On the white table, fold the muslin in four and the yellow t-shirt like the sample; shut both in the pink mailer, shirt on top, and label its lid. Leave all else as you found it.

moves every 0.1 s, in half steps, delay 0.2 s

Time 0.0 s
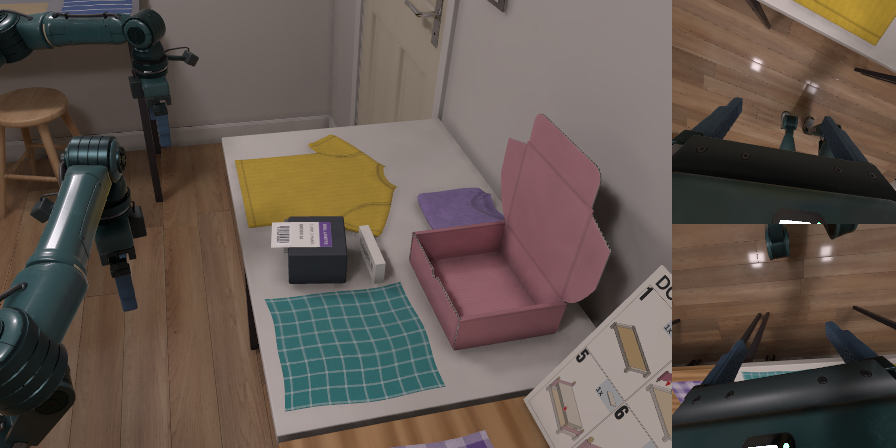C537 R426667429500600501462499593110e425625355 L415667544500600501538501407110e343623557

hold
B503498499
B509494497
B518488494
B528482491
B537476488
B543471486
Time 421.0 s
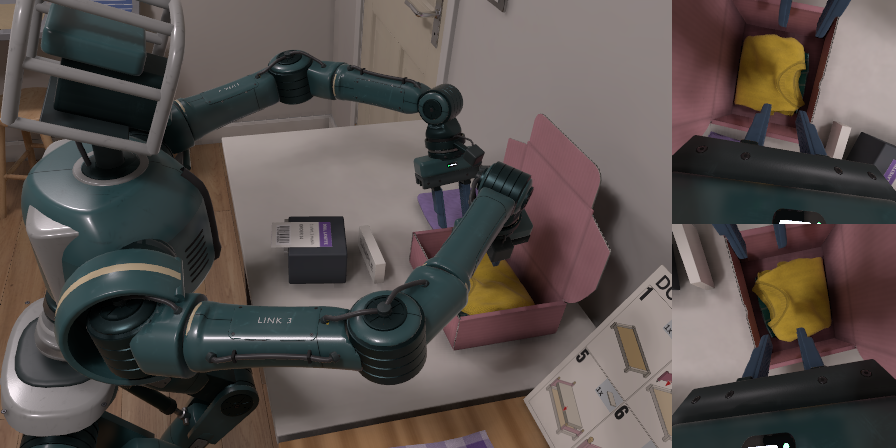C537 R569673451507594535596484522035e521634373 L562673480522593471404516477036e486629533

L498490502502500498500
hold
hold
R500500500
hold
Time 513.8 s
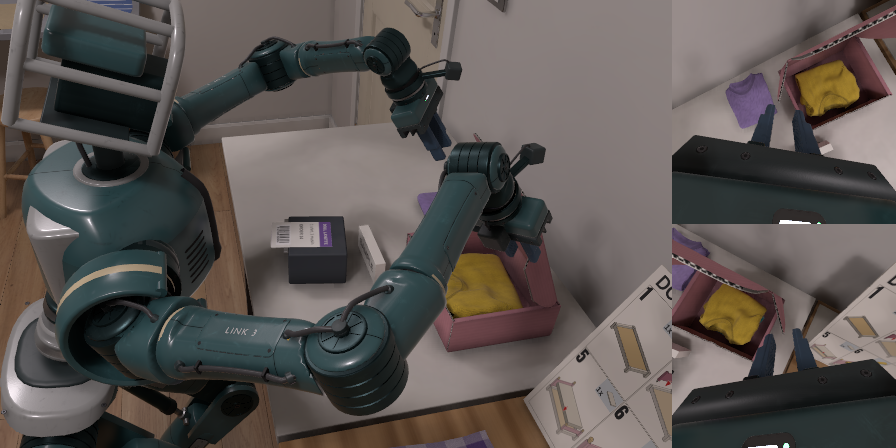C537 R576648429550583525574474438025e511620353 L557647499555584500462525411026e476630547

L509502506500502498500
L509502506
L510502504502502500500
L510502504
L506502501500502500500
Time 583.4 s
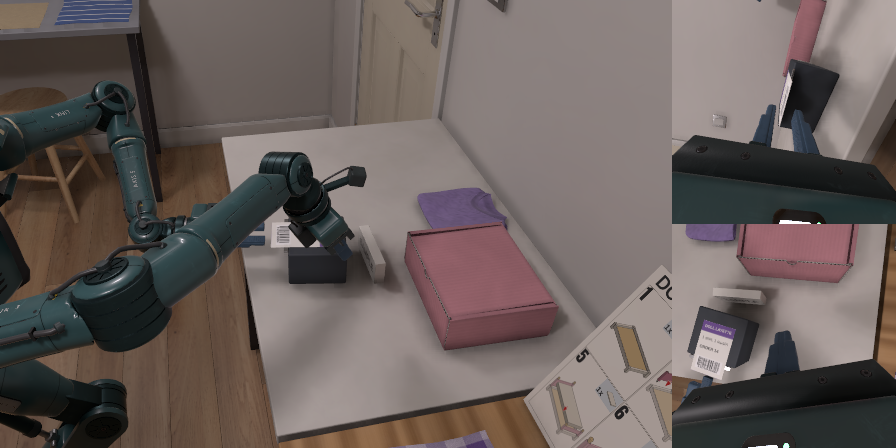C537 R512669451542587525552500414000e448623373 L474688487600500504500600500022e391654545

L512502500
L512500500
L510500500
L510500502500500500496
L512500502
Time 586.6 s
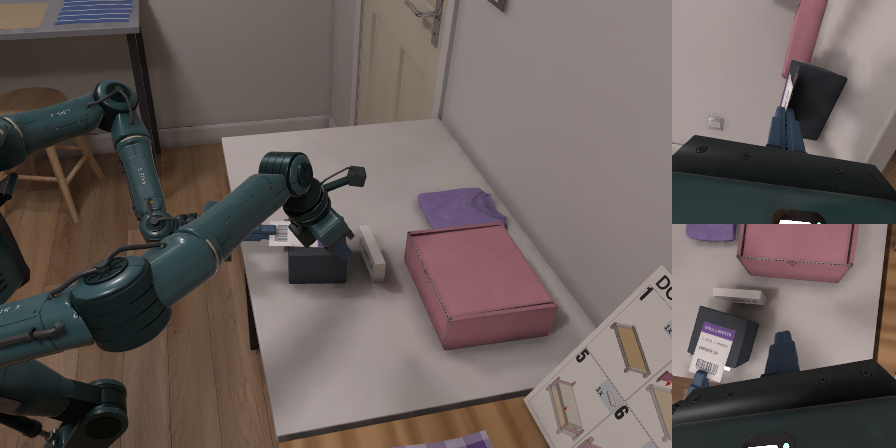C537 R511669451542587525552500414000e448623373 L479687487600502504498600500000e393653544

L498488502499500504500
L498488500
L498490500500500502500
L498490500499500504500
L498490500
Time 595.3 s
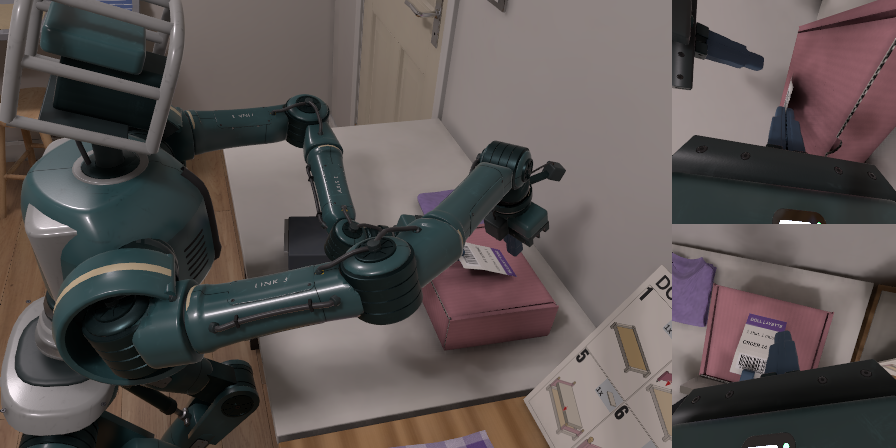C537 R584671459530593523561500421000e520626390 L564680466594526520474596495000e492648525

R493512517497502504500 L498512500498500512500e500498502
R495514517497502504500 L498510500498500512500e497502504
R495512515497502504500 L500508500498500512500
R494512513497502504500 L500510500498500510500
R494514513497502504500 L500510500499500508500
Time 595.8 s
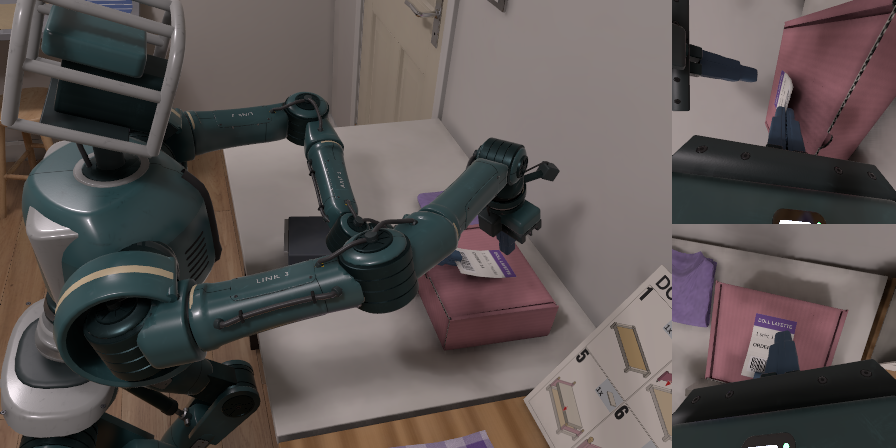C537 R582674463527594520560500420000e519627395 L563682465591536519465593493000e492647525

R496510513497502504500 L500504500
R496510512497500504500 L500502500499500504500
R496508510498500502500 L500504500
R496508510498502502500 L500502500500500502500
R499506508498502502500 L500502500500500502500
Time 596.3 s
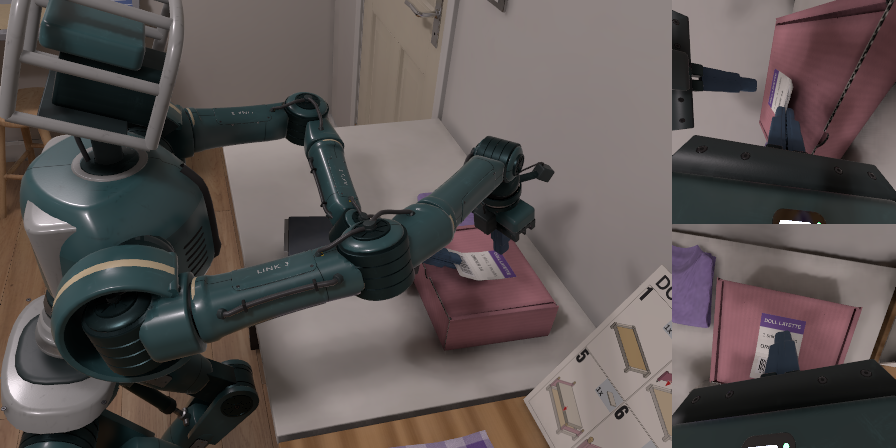C537 R581678466524596518559500419000e519628400 L563684465589542518459591492000e492647525

R499506508
R497504504 L500500500500500502500
hold
hold
hold
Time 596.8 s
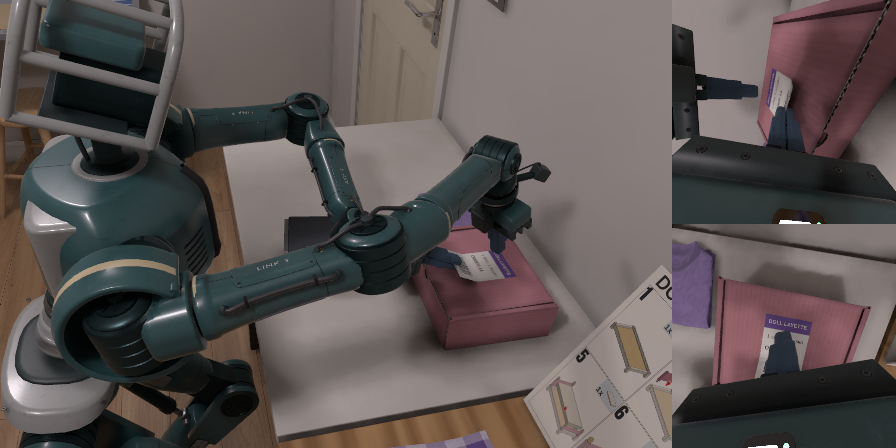C537 R580679468523596516558500419000e518629403 L563685465588544518457590491000e492647525

hold
hold
L498500500
hold
L498502500
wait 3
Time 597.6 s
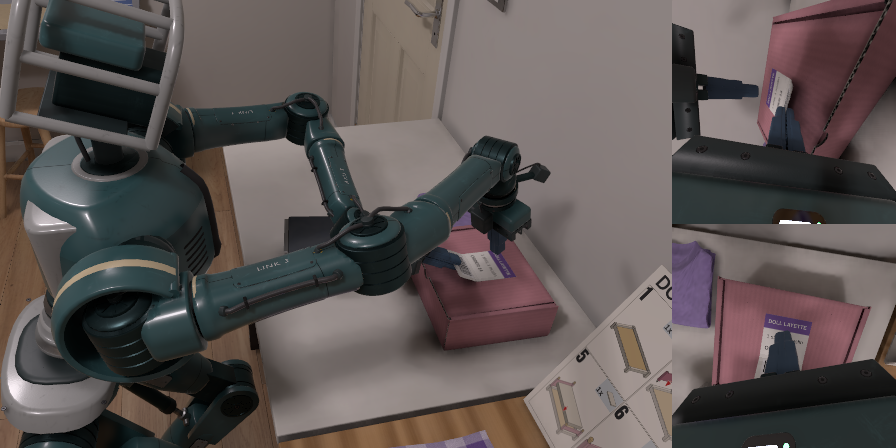C537 R580679468523596516558500419000e518629403 L563685465588544518457590491000e492647525

hold
R500504500500500502500e498510510
R500510500e498516510
R500516502498500502500e498514510
R500514502498500502500 L500496500
R500518502497500504500
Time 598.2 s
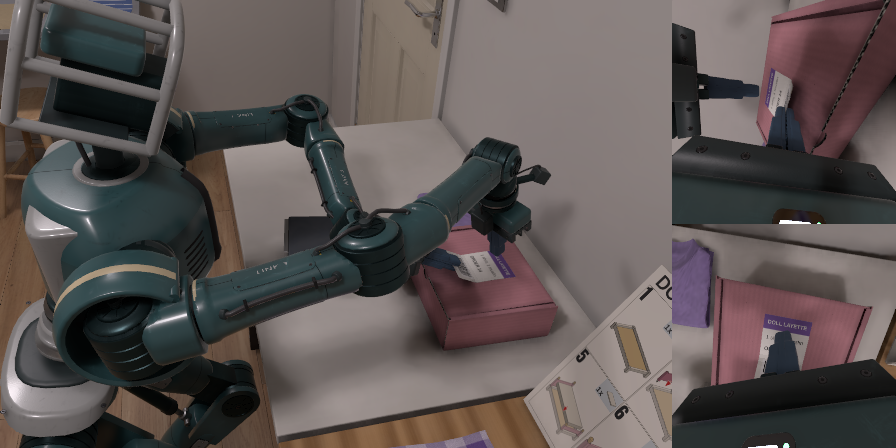C537 R581681468522596516558500418000e518631405 L563685465588544518457590491000e492649525

R500522500
R500518500498500502500
R500512498
R500506500
hold
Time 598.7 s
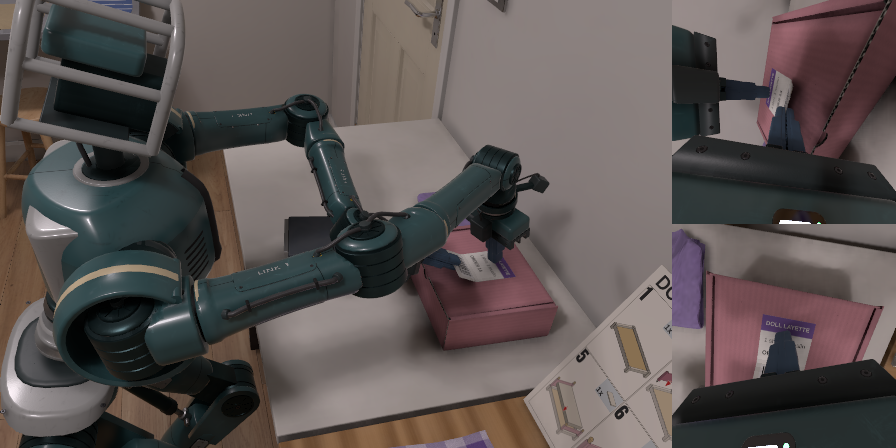C537 R580685469520597514558500418000e518634407 L563685465588544518457590491000e492648525

hold
R500502500
R500506500
R500510500
R500510500
R500510500
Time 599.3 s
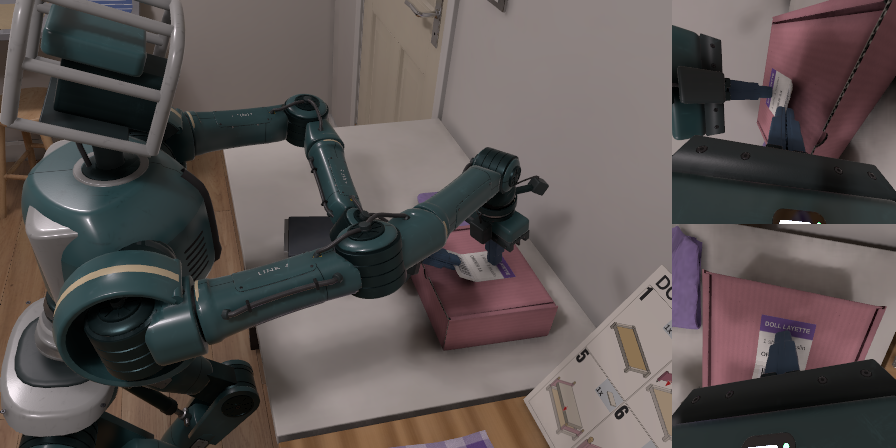C537 R580687469520597514558500419000e518634407 L563685465588544518457590491000e492648525

R500510500
hold
R500510500500500502500
hold
R500512500
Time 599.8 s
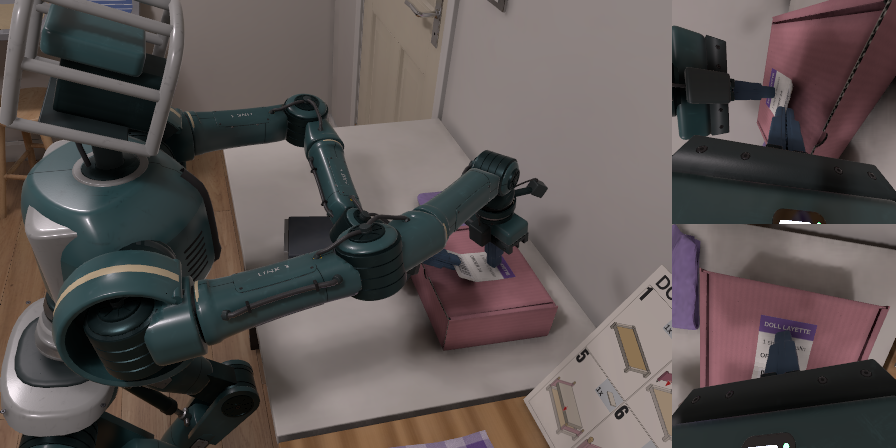C537 R580687469520597514558500418000e518635407 L563685465588544518457590491000e492649525

hold
R500510500
hold
hold
hold
hold
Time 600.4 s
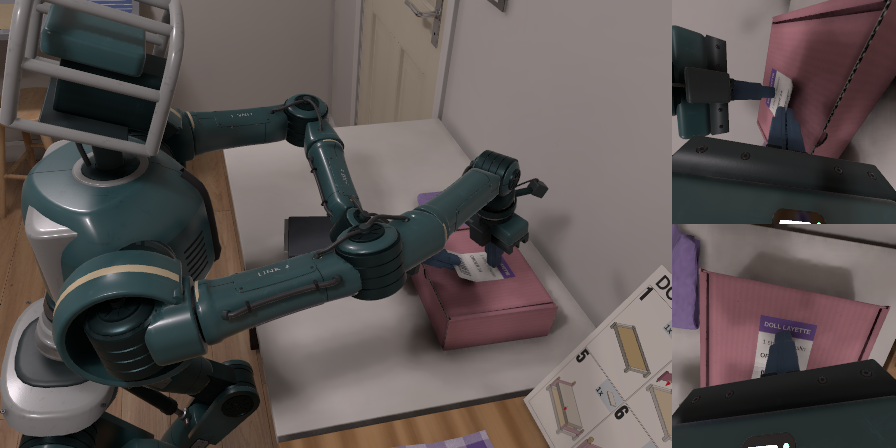C537 R580687469519597514558500418000e518635407 L563685465588544518457590491000e492649525

L500500500500500500513
L502498500
hold
L502498500
L500498500
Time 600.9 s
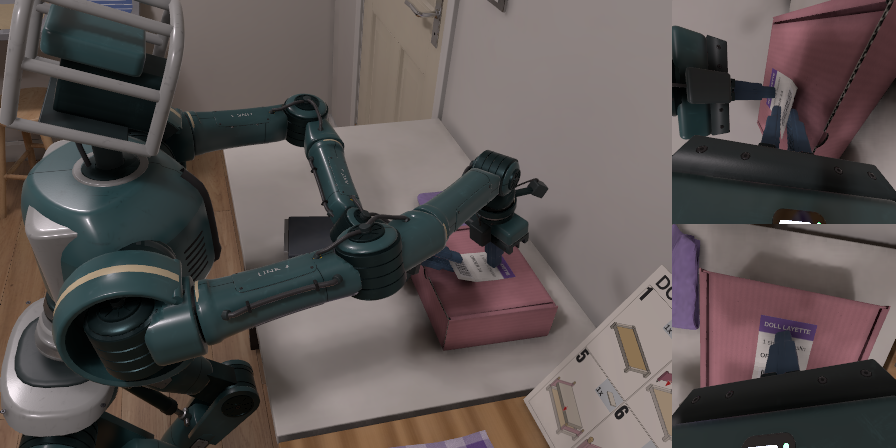C537 R580687469519597514558500418000e518635407 L563684465588544518457590491013e492648525

hold
hold
hold
L498500500
L494496499
L488494498
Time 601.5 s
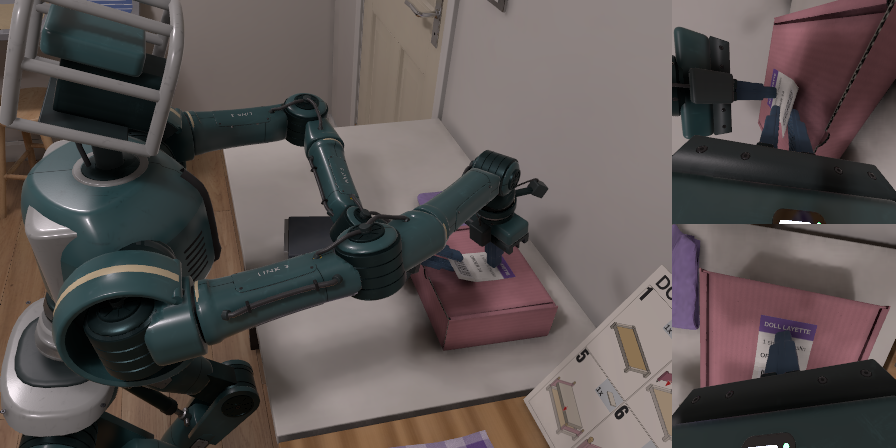C537 R580687469520597514558500418000e518635407 L562684465588544518457590491013e492648525

L486494498
L485494495
L485492495
L483492495
L484494497
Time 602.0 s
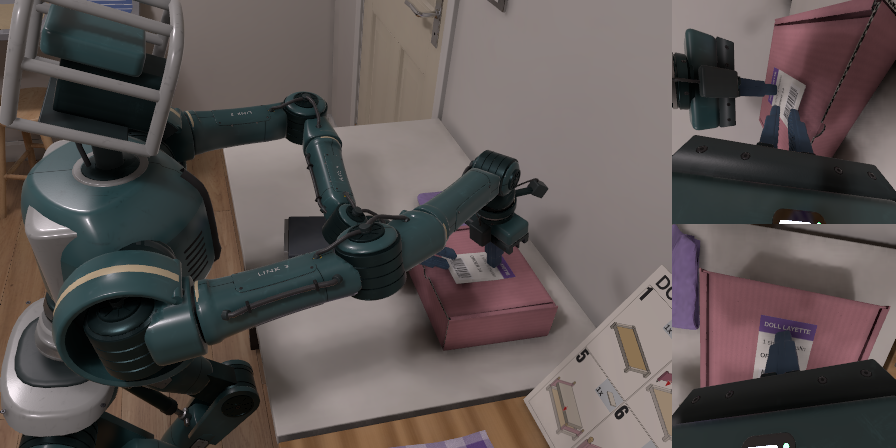C537 R580687469520597514558500418000e518635407 L558682464588544518457590491013e492647526

L488496498
L492496499
L496498499
hold
hold
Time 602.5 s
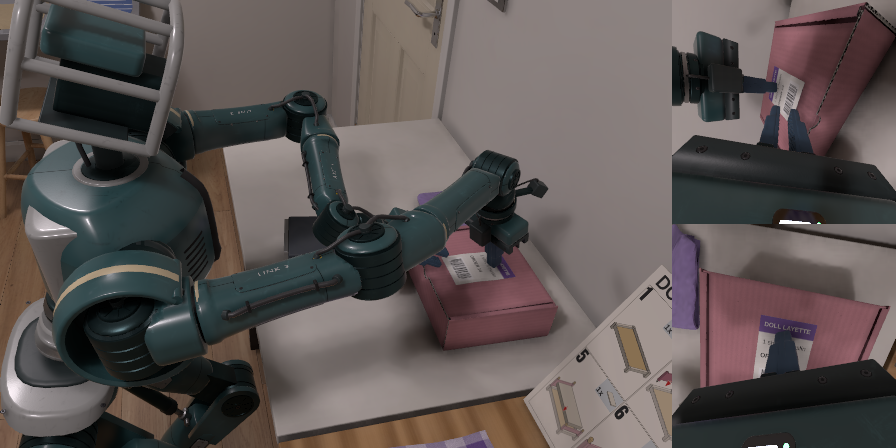C537 R580687469520597514558500418000e518635407 L555680464588544518457590491013e492647526

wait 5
R500504500500502500510 L497494506500502500504
R498498500500506500509 L490488511500506500509
R496490499500508500500 L485480516498506502500
R496486499500508500504 L485478520500506502508
R496490497500508500500 L484476524500508502500
R496496497500510500504 L483476528500508502505
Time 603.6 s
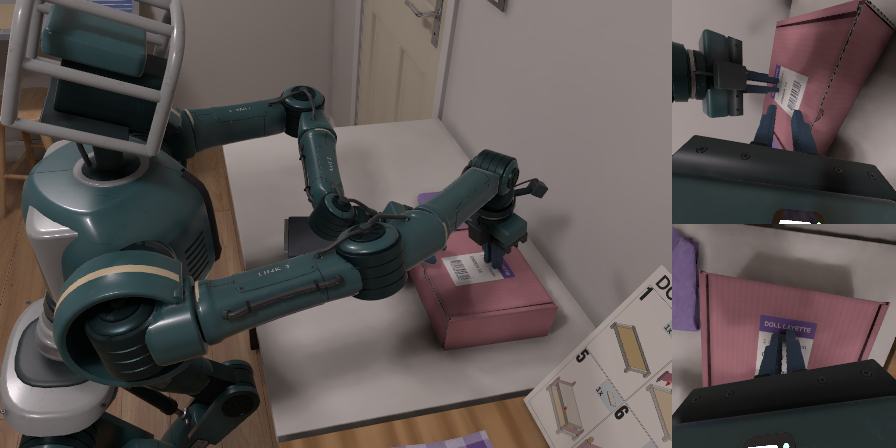C537 R580686468520597513554500416008e518634406 L553677466588545515456589492026e489645532

R494498499500512500500 L484474532500508502500e470476546
R494498499500512500505 L486476536500508502506
R494498499500512500500 L487476540500508502500
R492498499500512500505 L487476540500508502506
R490500498500514500500 L486476544500508502500
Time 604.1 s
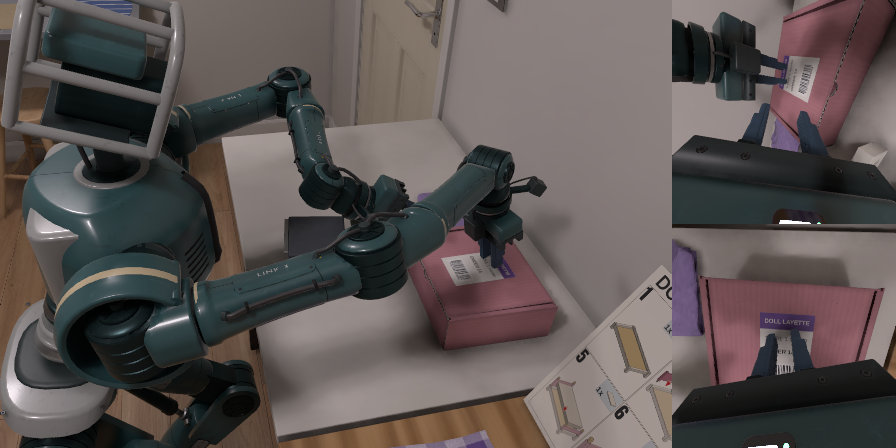C537 R579685468521597511547500412021e518633406 L549672474588546509454589495042e483641541

R492500499500514500504 L486476546500508502506
R490500498500512500500 L488478547500508502500
R490500498500512500504 L488480549500508502505e446488544
R490500498500512500500 L488482549500508502500e442486543
R490502498500512500500 L486484546500508500505
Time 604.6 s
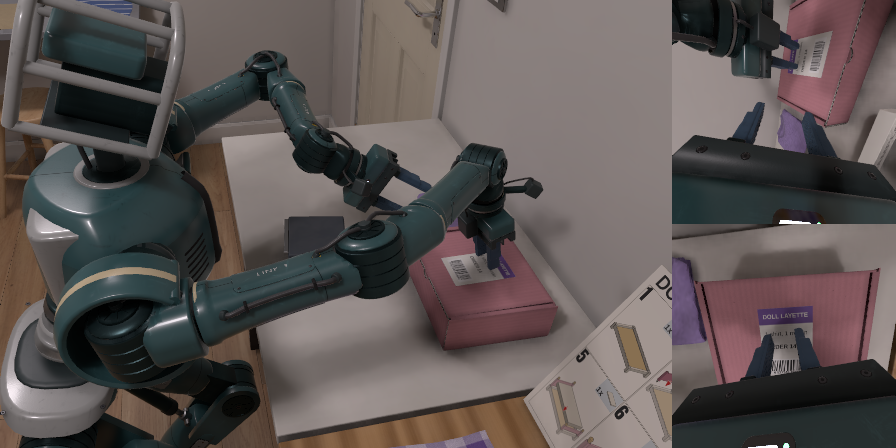C537 R576685468522597509536500407030e518631404 L546665485588548502452588499054e471638554

R488506498500512500500 L488488545500508502500
R488506496500510500505 L489488543500508502504
R490508496500510500500 L489490541500506502500
R490508498500508500500 L492492537500504500500
R490508498500508500500 L495494532500504500500
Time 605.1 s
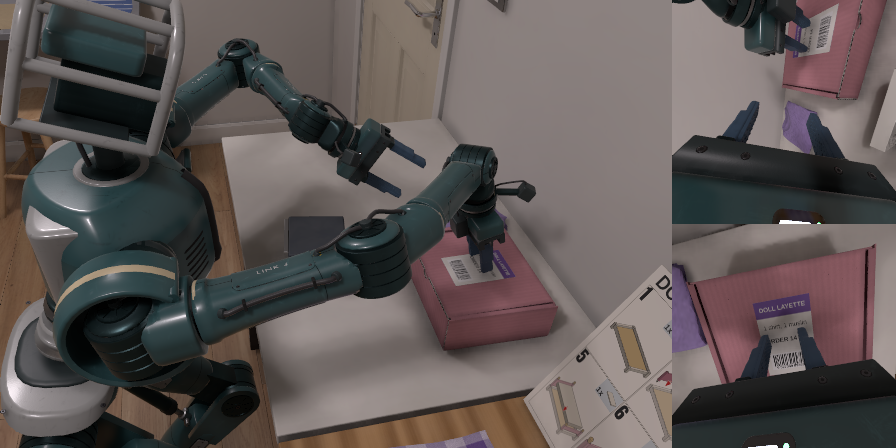C537 R574686467523597506525500403039e518630402 L542661498587549495451587502068e456637564

R492506499 L494496525500504502500
L495496515
R498502500500502502500 L499498506500500500503
hold
R500500500500500500500 L500502500
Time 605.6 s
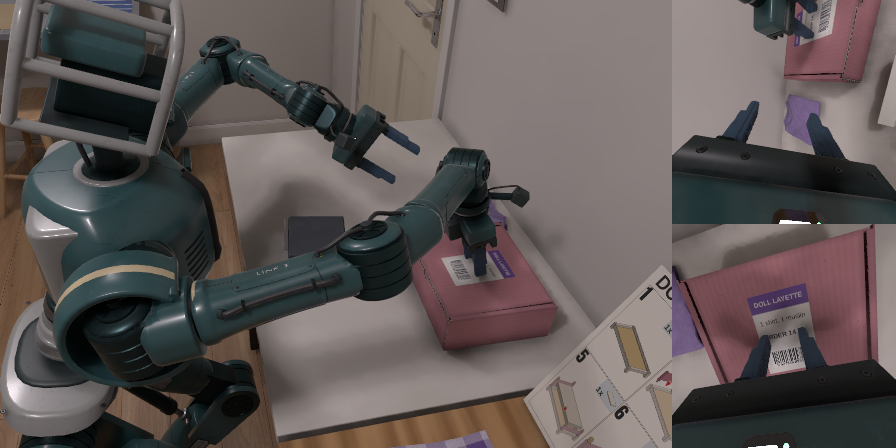C537 R571687467524597505520500402039e518629401 L540660505586550492450587504068e447637568

hold
R500500500
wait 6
R498502500
R498506500
R500508500
R500512500
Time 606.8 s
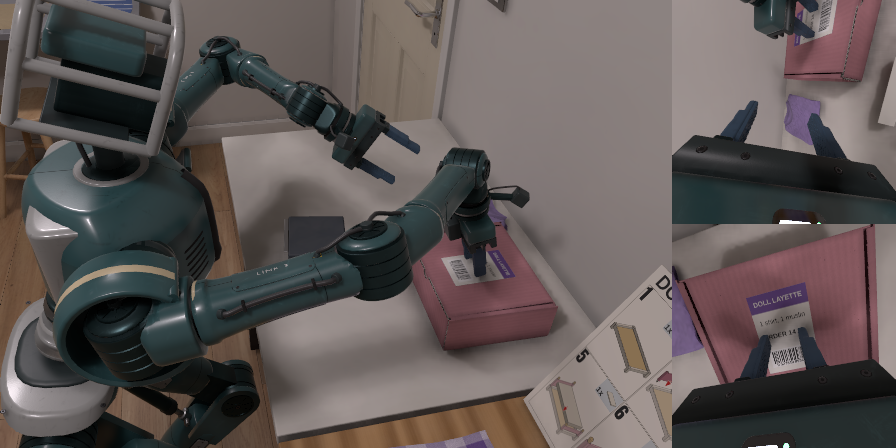C537 R571687467523597505519500402039e518629401 L540660505586550492450587503071e447637568

hold
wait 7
R500500500
R498498500
R496494499498500500500
R494490499498500500500
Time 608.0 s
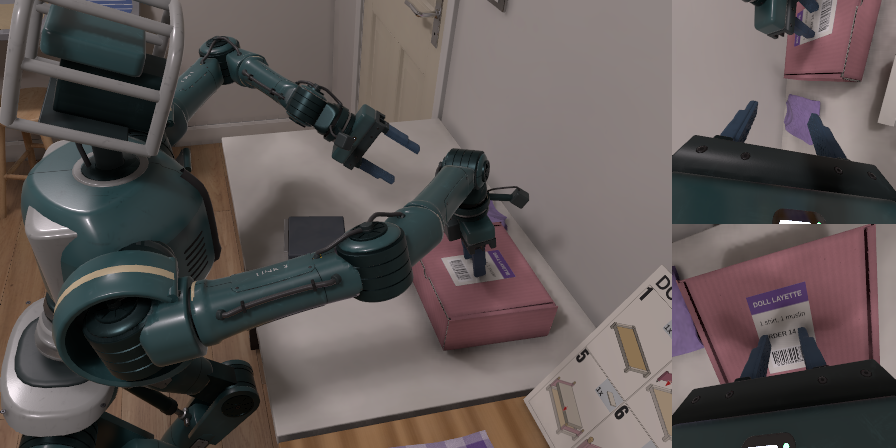C537 R571687467523597505519501402039e519629401 L540660505586550492450587504071e447637568

R490492496498500500500
R485496495
R481500495
R478500496
R480502497
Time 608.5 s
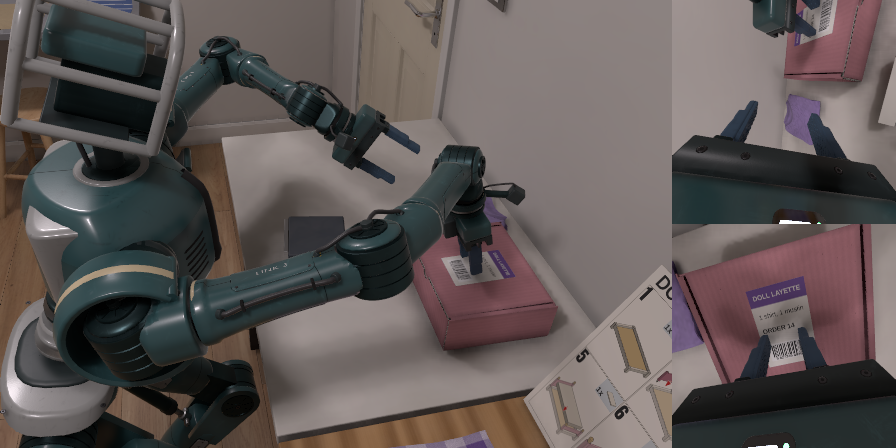C537 R569686466523597504519499402039e518628400 L541660505586550492450587503071e447637568

R487504496
R490508498
R492510499
hold
hold
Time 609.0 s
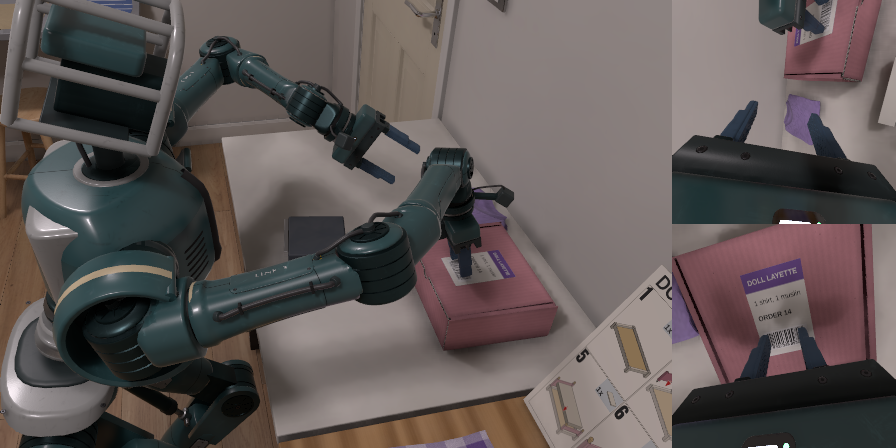C537 R564687465524597504520499402039e519627396 L540660505586550492450587504071e447637568

R500502500
hold
hold
R500504500
R500508500
hold
R500510500
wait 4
R500512500
hold
R500510500
hold
hold
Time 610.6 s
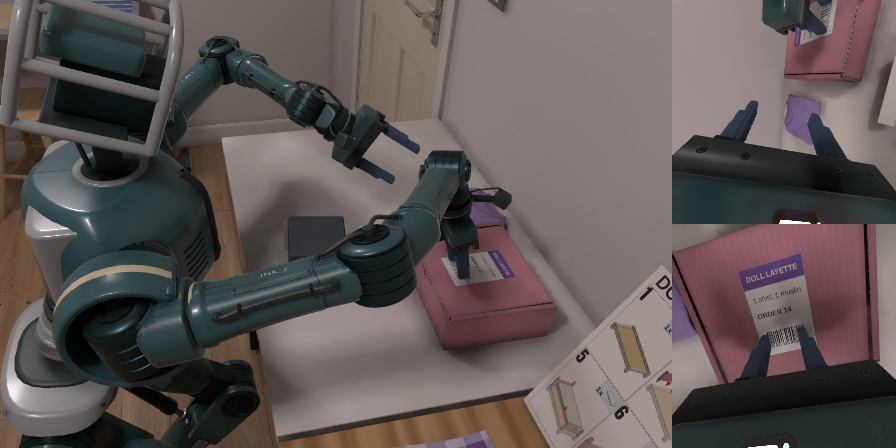C537 R564688465524597505519500402039e519627396 L540660505586550492450587504071e447637568

R502496500
R504492501498500498500
R508488503501498496500
R510488504501498494500
R518490503501498492500
R524494504502498490500
R534496506502496490500
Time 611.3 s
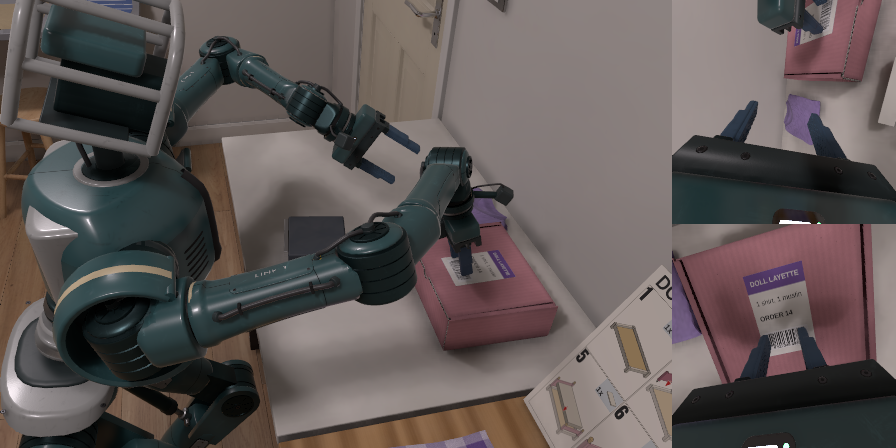C537 R565686466526597505520499402039e519626396 L540660505586550492450587504071e447637568

R539496509504496490500
R541498509504496488500
R541498509502496488500
R541500509502498488500
R537500508504498490500
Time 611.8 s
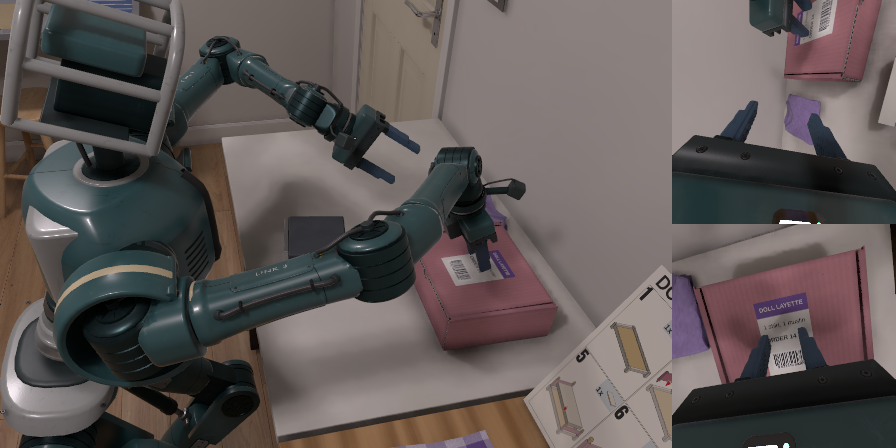C537 R575684468535593508524499403039e518628399 L540660505586550493450587504071e447637568

R529504507504496490500
R523508506502496490500
R520512503501498492500
R516512503501498494500
R508508501
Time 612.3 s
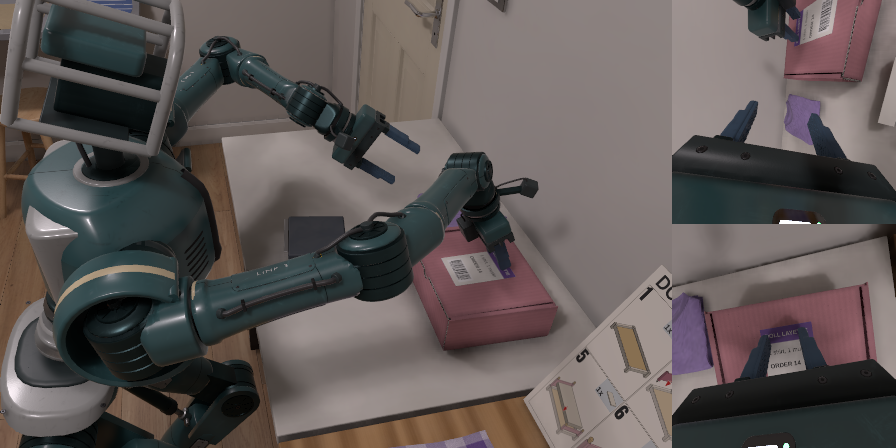C537 R583685469542590511526499403039e519630401 L540660505586550492450587504071e447637568

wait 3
R502504500
R502506500
R500508500
R500510500500500500500
R500510500500500500500
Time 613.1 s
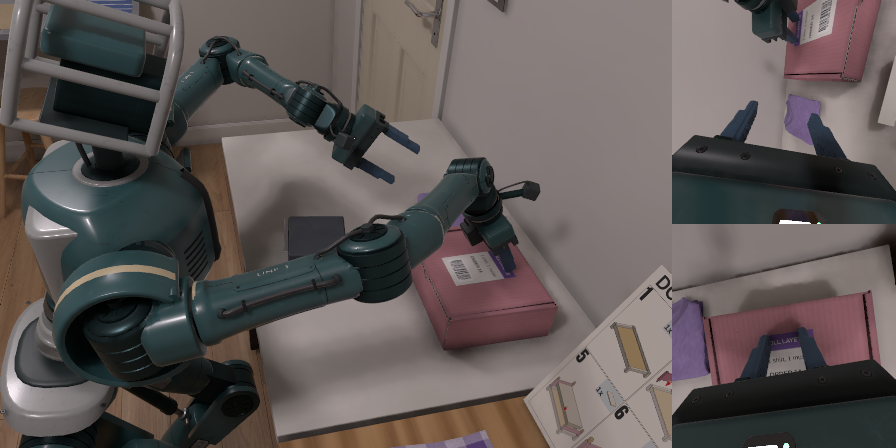C537 R585687470545589512527499404039e519631402 L540660505586550492450587504071e447637568

hold
R500512500
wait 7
R498494500500500502503
R494484499498500502505
R490472498
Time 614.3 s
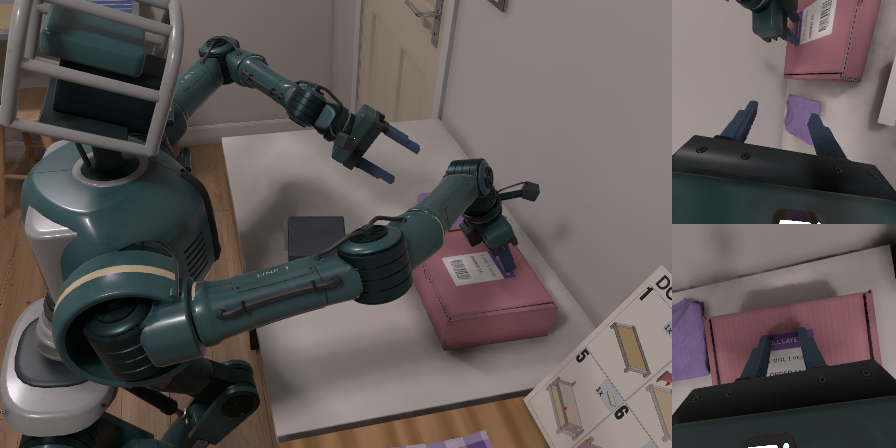C537 R585687470545588512527500404039e519631401 L540660505586550493450587504071e447637568

R486466498500500500505
R483464493
R478464488500498498506
R470466483500494498500
R465466478500494498506
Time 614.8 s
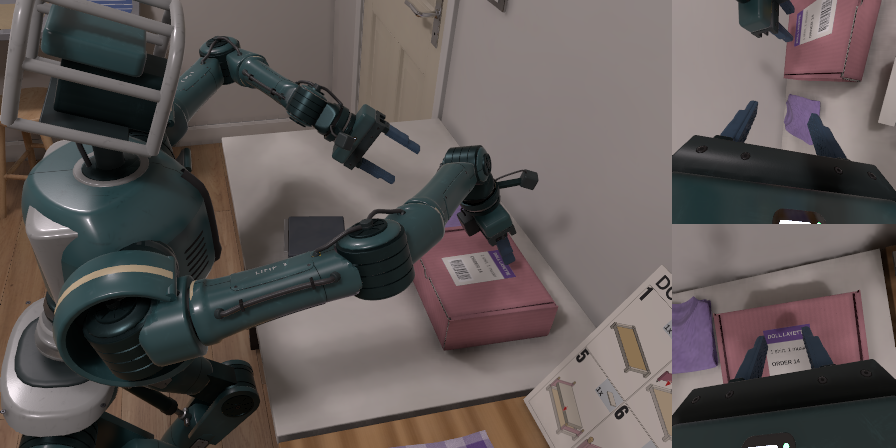C537 R582680469545589512527499404049e518627399 L541660505586550492450587504071e447637568

R458466471502494498500
R453466464502494500506
R450468459500494500500
R448472459500492500504
R448476461500492498500
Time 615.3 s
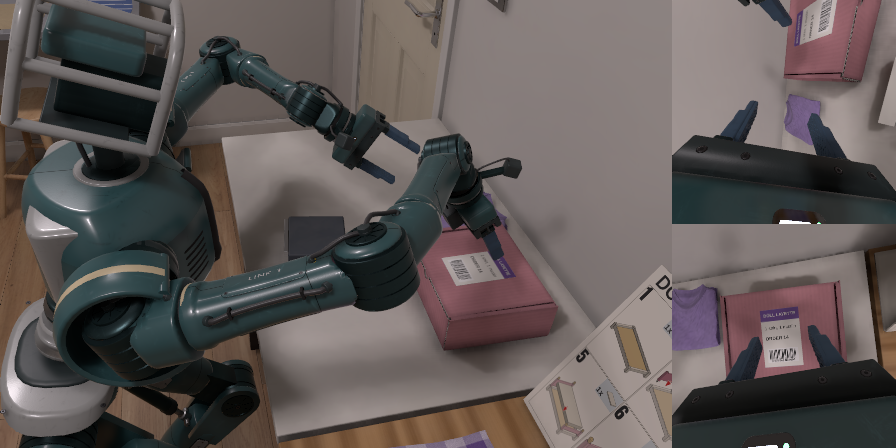C537 R572670462546587516532500405067e517618385 L540660505586550492450587504071e447637568

R449480463500494498503
R449482465500494500500
R451482465500494500500
R453484466500494500500e482484452
R455486466500494500504e481486456
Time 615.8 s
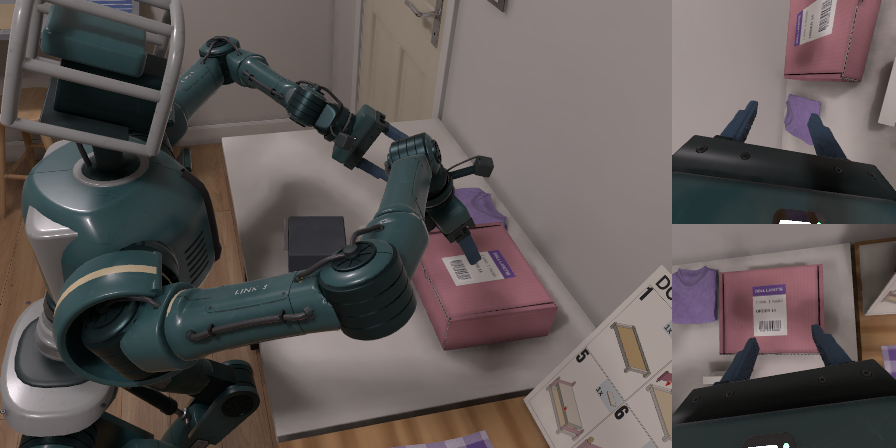C537 R557663451547586519539500408074e513612367 L540660505586550492450587503071e447637568

R457488468500494500500e481490456
R458492471500494500500
R464494474500496500500
R468496474500496500500
R471496477
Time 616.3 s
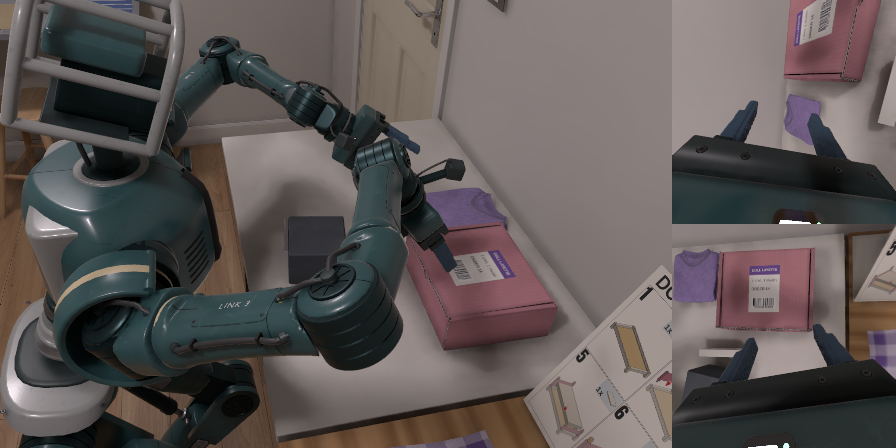C537 R546660444547586522543500410078e508610358 L540660505586550492450587503071e447637568

R475496482500498500503
R485498491
hold
R500500500500500500500
hold
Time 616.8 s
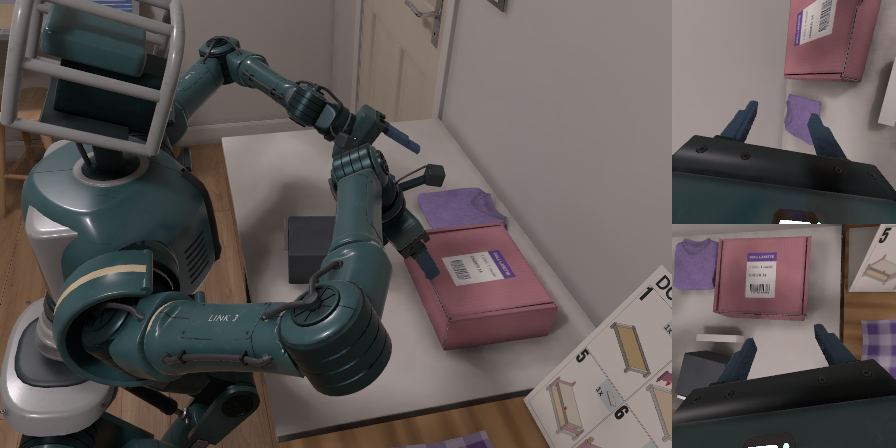C537 R539659438547585523545499411081e505610351 L540660505586550492450587504071e447637568

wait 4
R502500500
hold
hold
hold
B497500500
B488500500
B476500500
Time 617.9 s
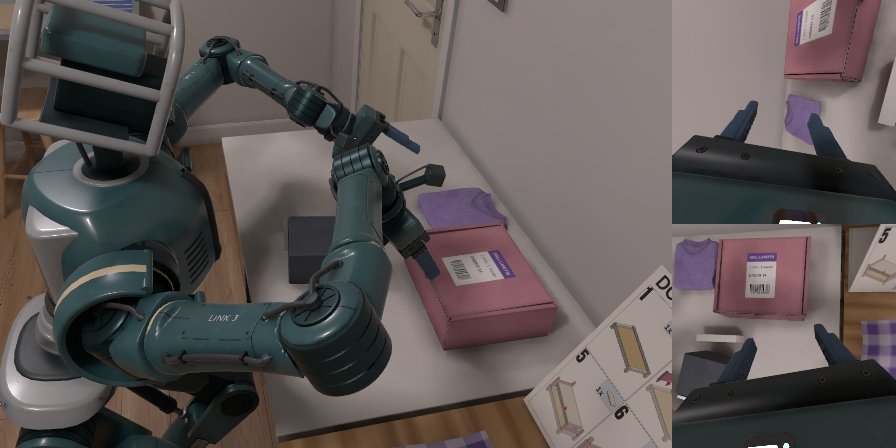C537 R539659438547585523545500411081e505610351 L540660505586550492450587504071e447637568

B463500500
B452500500
B444500499
B439500499
B436500500
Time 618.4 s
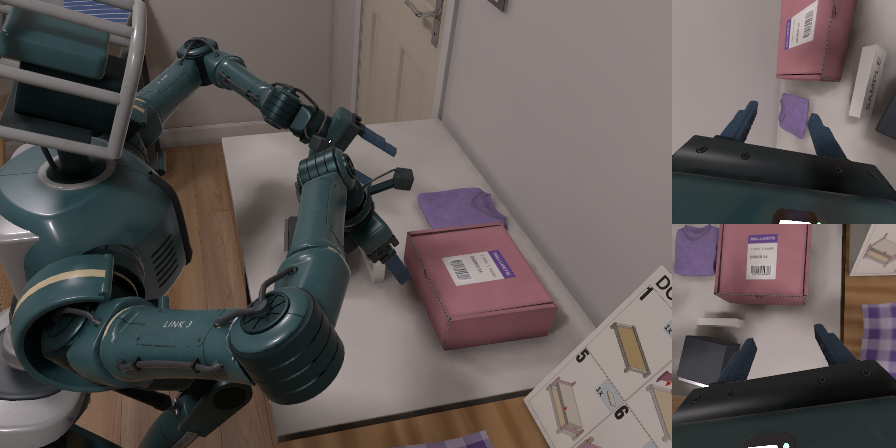C537 R525659435547585523545500411081e491610348 L526660502586550492450587503071e433637565

B436500500
B438500500
B444500500
B452500500
B462500499
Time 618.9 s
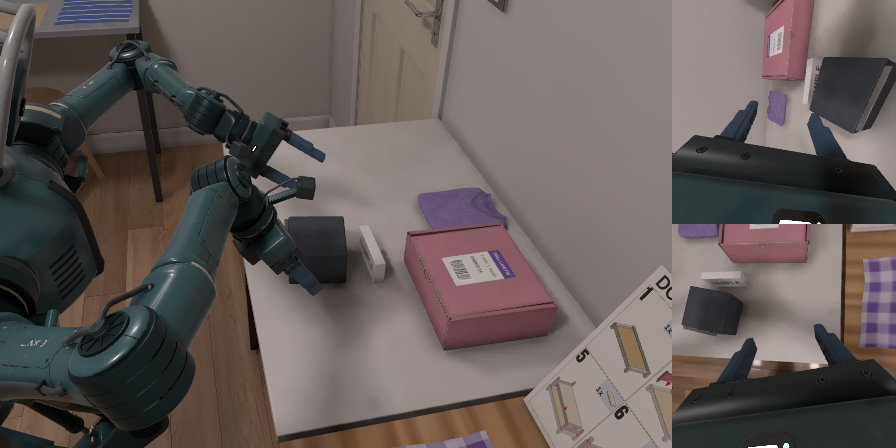C537 R492659428547585523545499411081e458610341 L493660495586550492450587504071e400637558

B474500499
B487500500
hold
hold
hold
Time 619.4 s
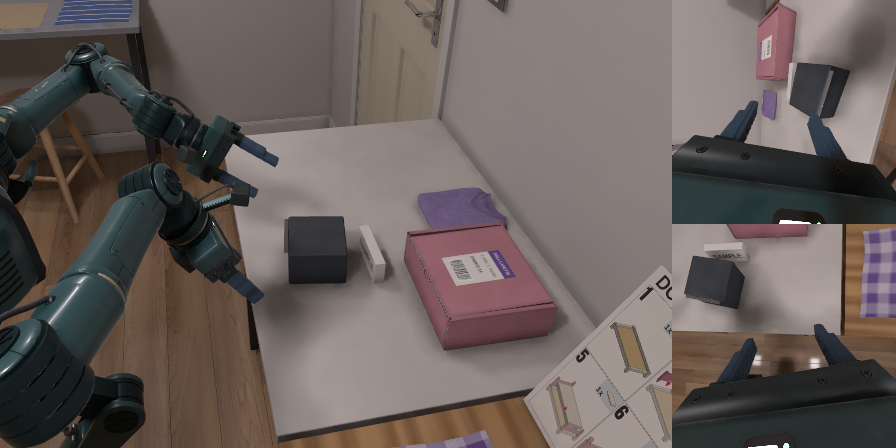C537 R474659424547585523545499411081e440610337 L475659491586550492451587504071e382637554

hold
R500500500
hold
hold
hold
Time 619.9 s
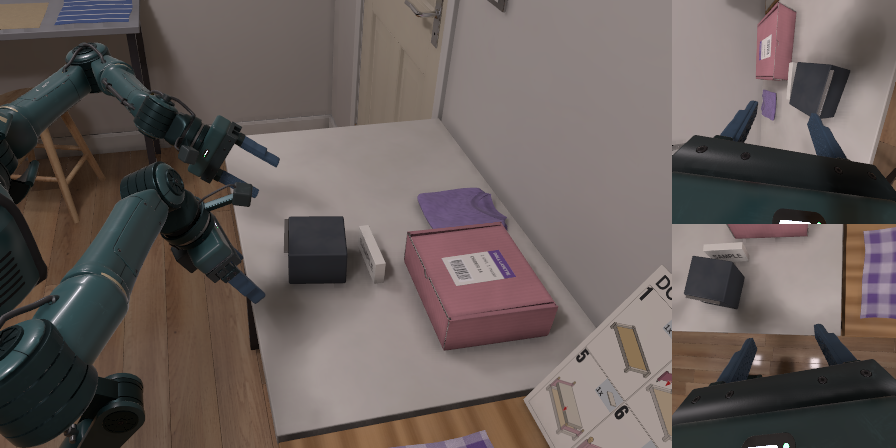C537 R474659424547585523545499411081e441610337 L476660491586550492450587504071e383637554

hold
hold
hold
hold
hold
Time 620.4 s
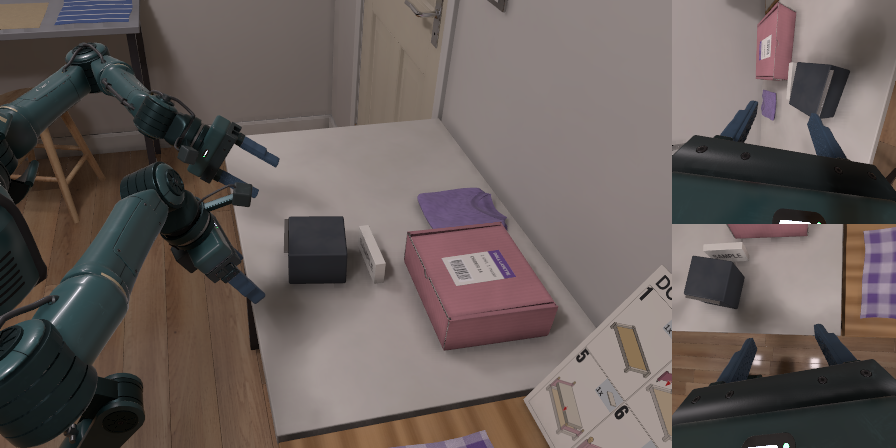C537 R474659424547585523545499411081e441610337 L476660491586550492450587504071e383637554

done
